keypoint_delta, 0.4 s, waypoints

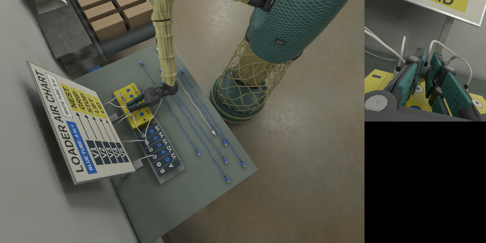R -227 877 396, -86 0 -51, -51 -1 86, 12. Base. Camera 1809, 4 94 34, 100 -4 0

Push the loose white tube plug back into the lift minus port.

R496500498493500510505500489 B500500500
